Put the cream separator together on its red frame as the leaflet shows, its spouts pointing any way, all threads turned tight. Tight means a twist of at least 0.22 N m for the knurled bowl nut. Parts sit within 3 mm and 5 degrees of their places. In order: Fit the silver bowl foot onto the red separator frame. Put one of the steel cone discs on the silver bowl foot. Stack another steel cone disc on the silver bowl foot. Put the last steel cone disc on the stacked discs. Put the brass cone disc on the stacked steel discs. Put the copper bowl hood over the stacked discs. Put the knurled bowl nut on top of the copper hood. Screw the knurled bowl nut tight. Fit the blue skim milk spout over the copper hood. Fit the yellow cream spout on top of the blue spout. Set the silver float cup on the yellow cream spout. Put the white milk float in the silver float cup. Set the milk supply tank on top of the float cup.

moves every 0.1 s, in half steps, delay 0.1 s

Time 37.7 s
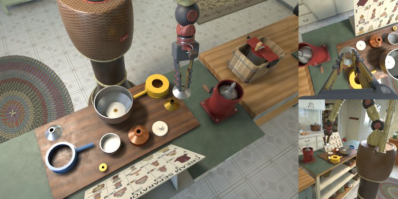C558 R540661375510591461403500476025e489512443

R595448516500480500500
R599458515500482500500
R603468516500486498500
R605480516500488498500
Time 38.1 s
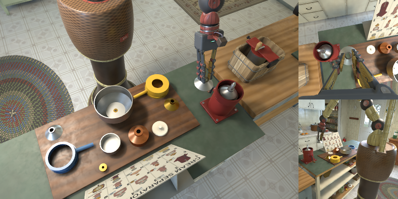C558 R562652379514592462407499464025e495512448

R605490516499490498500
R603502516499494498500
R595510516500496498500
R573512513
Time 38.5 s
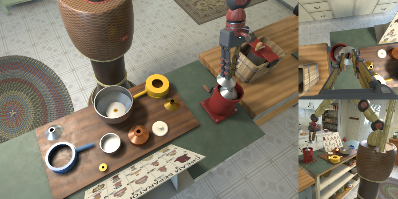C558 R588653383516592464409499459025e506521450

R548510507
R522502503
hold
hold
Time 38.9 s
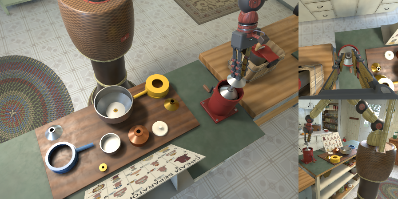C558 R593654384517592463409500458025e510524450

hold
hold
hold
hold
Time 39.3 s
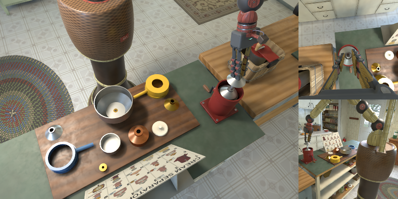C558 R593654384517592463409500458025e510525450

R497496497
hold
hold
hold
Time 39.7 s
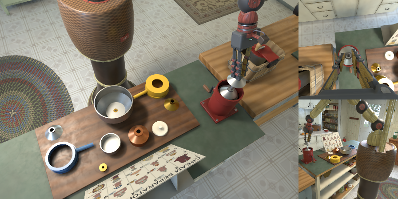C558 R593654383517592463409500458025e510525450

hold
R496516499
R494536499
R494548499
R496544499
